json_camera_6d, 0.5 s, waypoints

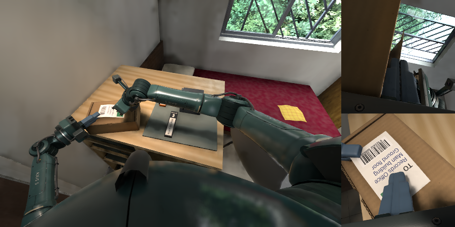R -235 -26 589, -65 25 72, 38 -71 59, 0. L -325 9 578, 63 -59 50, 0 -65 -76, 0. Base. Head -12 50. Camera 540, 0 -64 -77
{"right": {"position": [-0.235, -0.026, 0.589], "rotation": [-0.657, -0.658, -0.368, 0.379, -0.710, 0.593], "gripper": 0.000}, "left": {"position": [-0.325, 0.009, 0.578], "rotation": [-0.778, -0.480, 0.406, 0.000, -0.645, -0.764], "gripper": 0.000}, "base": [0.000, 0.000, 0.000], "head": [-0.208, 0.874]}

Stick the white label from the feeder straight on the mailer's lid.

{"right": {"position": [-0.235, -0.015, 0.604], "rotation": [-0.657, -0.658, -0.368, 0.380, -0.710, 0.593], "gripper": 0.004}, "left": {"position": [-0.325, 0.010, 0.580], "rotation": [-0.777, -0.480, 0.407, 0.000, -0.646, -0.763], "gripper": 0.000}, "base": [0.000, 0.000, 0.000], "head": [-0.208, 0.874]}
